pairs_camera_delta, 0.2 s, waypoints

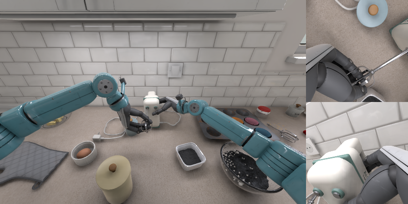R 9 34 619, -89 40 25, 1 -52 85, 69, tips 15 5 126, 20 89 128, 4 89 125. L -20 87 470, 89 32 34, 44 -82 -37, 2, tips 14 -37 123, 21 -55 125, 4 -52 124. Base. Head 0 31. Camera 467, 0 -85 -52

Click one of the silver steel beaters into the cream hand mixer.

R: position x=-2 y=+2 z=-3 rotation rx=+0.3 ry=-0.2 rz=-0.5 grip=-15 thumb thumb_x=+2 thumb_y=+40 thumb_z=-5 index index_x=+0 index_y=-22 index_z=+0 middle middle_x=+0 middle_y=-9 middle_z=-1 | L: position x=-1 y=-5 z=+7 rotation rx=+0.2 ry=-0.1 rz=-0.1 grip=-2 thumb thumb_x=+2 thumb_y=-10 thumb_z=-3 index index_x=+0 index_y=+8 index_z=-3 middle middle_x=+0 middle_y=+3 middle_z=-2 | base forward=+0 left=+0 turn_left=+0.0
